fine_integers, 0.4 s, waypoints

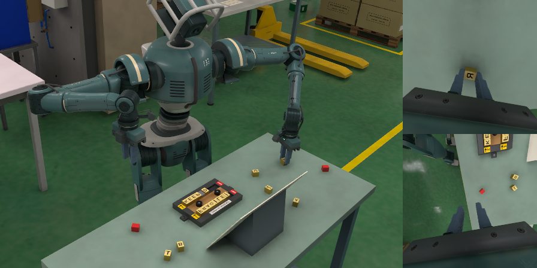R 291 -328 260, 0 1 -100, 95 33 0, 28. L 281 392 25, 0 -1 -100, -100 9 0, 25. Base. Camera 1511 -843 1163, -72 47 -52, 52 85 6
29072,-32751,26041,-18227,-25545,-92,2820,28089,39249,2528,21119,-23170,120,2524,0,0,0

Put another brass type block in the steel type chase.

29095,-32750,26035,-18228,-25543,-89,2820,28180,38361,6272,21197,-23131,134,1670,-1,-3,-2
